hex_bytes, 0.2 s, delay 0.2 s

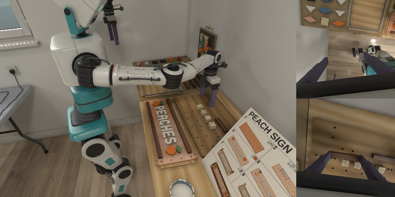R 293 580 798, 1 100 0, 21 0 -98, 101. L -262 314 1205, 0 100 0, 41 0 -91, 128. Base. Camera 635, -4 56 82, 100 8 0

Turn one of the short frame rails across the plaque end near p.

6696877FE8007FC5494F0800800800800800800000800800800
